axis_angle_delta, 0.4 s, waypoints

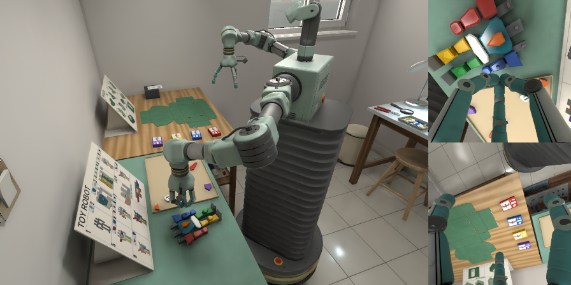R 441 -102 310, 0 0 -100, 0 100 0, 142, tips 0 -82 147, 71 41 147, -71 41 147. L 223 582 76, 0 0 -100, 39 92 0, 2, tips 0 9 147, 8 -5 146, -7 -5 147. Base. Camera -230 1049 748, 47 -70 -54, -83 -55 -1

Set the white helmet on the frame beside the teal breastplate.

right position: 0.1 0.0 0.0; rotation: -0.75 0.66 -0.04 0.1
left position: 9.7 -2.6 -0.4; rotation: -0.01 0.02 -1.00 13.1; gripper: 4.0; thumb: 0.0 1.9 0.0; index: 1.6 -1.0 0.1; middle: -1.7 -0.9 0.0
base: 0.0 0.0 0.0
